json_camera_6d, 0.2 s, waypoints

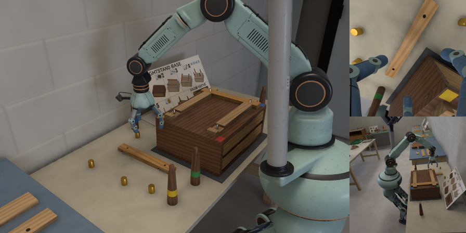R -123 34 1196, 2 89 46, 60 -38 70, 105, tips 0 -45 147, 59 34 146, -59 34 146. Base. Camera 752, -1 -88 -47
{"arm": {"position": [-0.123, 0.034, 1.196], "rotation": [-0.798, -0.267, 0.541, 0.603, -0.380, 0.701], "gripper": 0.105, "thumb": [0.000, -0.045, 0.147], "index": [0.059, 0.034, 0.146], "middle": [-0.059, 0.034, 0.146]}, "base": [0.000, 0.000, 0.000]}

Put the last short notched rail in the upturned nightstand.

{"arm": {"position": [-0.122, 0.076, 1.218], "rotation": [-0.797, -0.274, 0.538, 0.603, -0.375, 0.704], "gripper": 0.104, "thumb": [0.000, -0.045, 0.146], "index": [0.059, 0.033, 0.146], "middle": [-0.058, 0.034, 0.146]}, "base": [0.000, 0.000, 0.000]}
